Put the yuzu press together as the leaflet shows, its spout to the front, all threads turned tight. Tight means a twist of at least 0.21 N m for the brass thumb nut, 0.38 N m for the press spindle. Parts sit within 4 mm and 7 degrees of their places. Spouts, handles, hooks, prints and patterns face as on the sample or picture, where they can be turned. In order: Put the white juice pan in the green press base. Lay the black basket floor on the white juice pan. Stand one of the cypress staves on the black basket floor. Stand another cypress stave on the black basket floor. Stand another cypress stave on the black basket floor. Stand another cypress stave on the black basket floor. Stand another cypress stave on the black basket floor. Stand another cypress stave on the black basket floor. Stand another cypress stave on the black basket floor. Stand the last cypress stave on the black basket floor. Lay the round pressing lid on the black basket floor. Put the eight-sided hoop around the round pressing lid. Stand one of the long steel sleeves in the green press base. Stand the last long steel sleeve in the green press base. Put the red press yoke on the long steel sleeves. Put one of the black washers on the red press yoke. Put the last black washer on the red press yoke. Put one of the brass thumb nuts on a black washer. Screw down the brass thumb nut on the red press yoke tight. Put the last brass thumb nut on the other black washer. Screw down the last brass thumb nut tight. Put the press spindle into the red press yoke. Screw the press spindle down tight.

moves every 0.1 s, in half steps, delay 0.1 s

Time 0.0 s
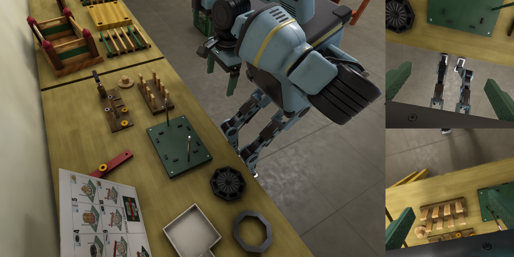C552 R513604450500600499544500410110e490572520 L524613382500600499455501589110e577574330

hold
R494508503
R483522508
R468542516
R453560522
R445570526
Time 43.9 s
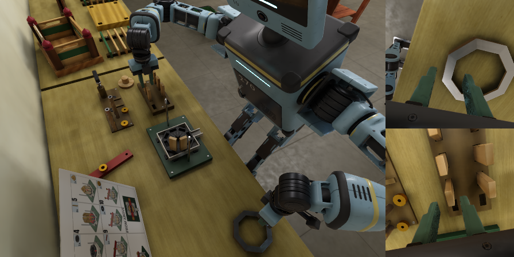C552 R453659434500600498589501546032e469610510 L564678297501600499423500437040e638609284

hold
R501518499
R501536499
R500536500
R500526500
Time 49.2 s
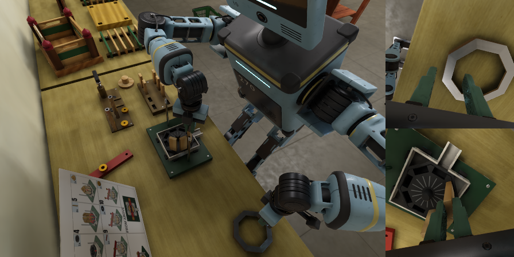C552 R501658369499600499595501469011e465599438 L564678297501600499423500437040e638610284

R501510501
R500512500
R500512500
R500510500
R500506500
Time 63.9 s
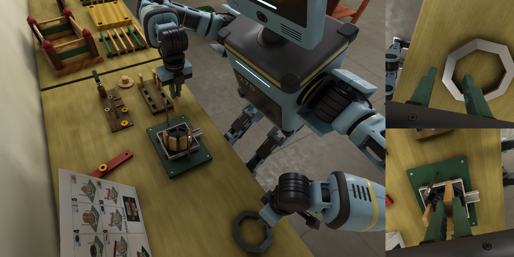C552 R489637392499600500589501546011e461591466 L564678297501600499423500437040e638609284

R556500431
R540516452
R521530472
R509542489
R503546497
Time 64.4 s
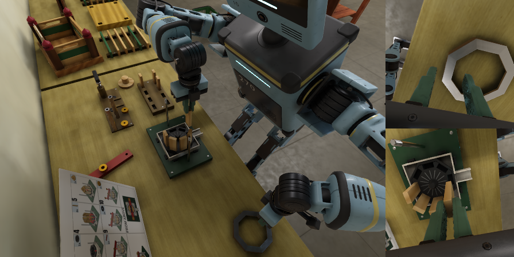C552 R500641378500600500589501546011e464589447 L564678297501600499423500437040e638609284

R501550501
R500548503e494522500
R500544500e496518498
R500538500e497516497
R500522500
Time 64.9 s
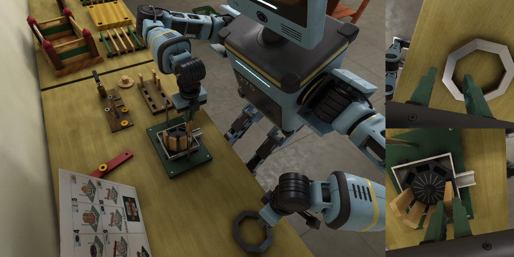C552 R500654378500600499589501546011e463596446 L564678297501600499423500437040e638609284

hold
hold
hold
R500500500
R500504500
R500510500497502500500
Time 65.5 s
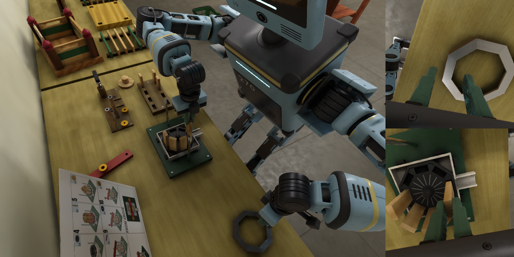C552 R500656378499600499589501546011e463597446 L564678297501600499423500437040e638610284

R500512500
R499512501
R500512500
R500512500
R500512500
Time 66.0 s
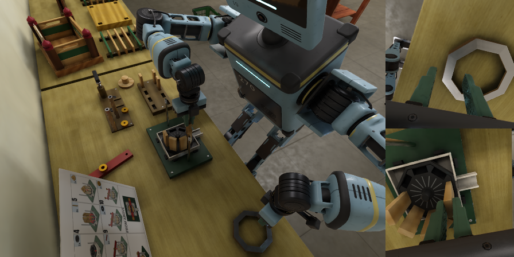C552 R500659378499600498589501545011e462599446 L564678297501600499423500437040e638610284

R500512500
R500510500
R500510500
hold
hold
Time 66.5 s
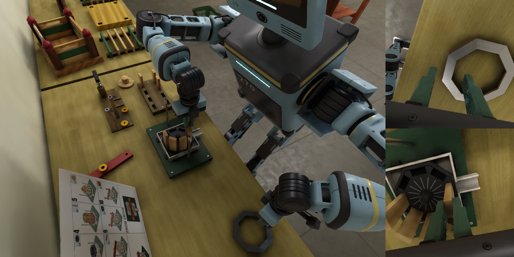C552 R500661378499600498589501545011e462600446 L564678297501600499423500437040e638610284

hold
R500502500500500500513
hold
hold
hold
hold
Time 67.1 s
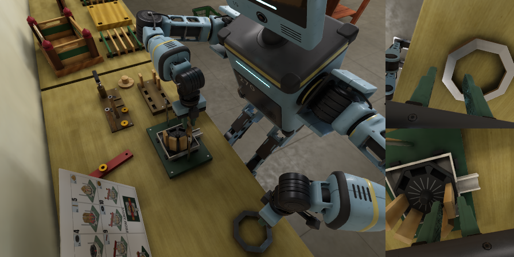C552 R500661378499600498589501545024e462601446 L564678297501600499423500437040e638610284

hold
hold
R499482501
R496466507500500500508
R486466526
R476476550e491486555
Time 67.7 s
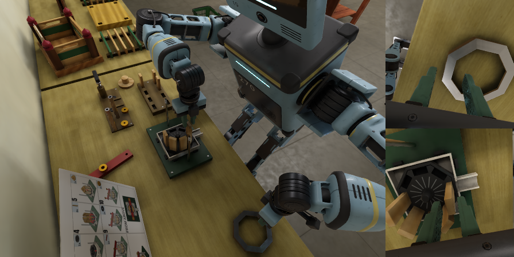C552 R499657380499600498589502545032e461598449 L564678297501600499423500437040e638610284

R462486574e486492587
R455496586e488500601
R453502593
R452500592
R452500592
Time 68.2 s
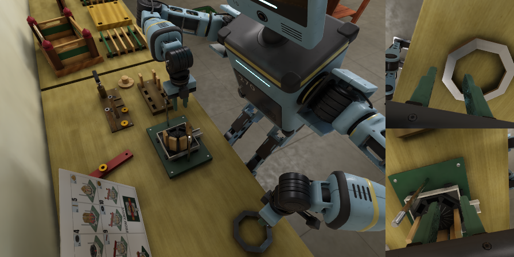C552 R490655398499600498589502545032e459598470 L564678297501600499423500437040e638609284

R453500593503498500500
R453500593
R453500590e533516606
R452500592e542514603
R453500593e549516599
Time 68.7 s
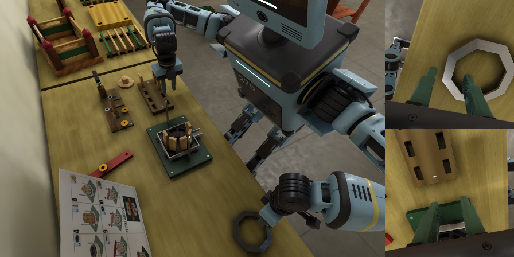C552 R476655426500600499589501546032e467604506 L564678297501600499423500437040e638609284

R452500592
R454502589
R458502581
R465504568
R477516543
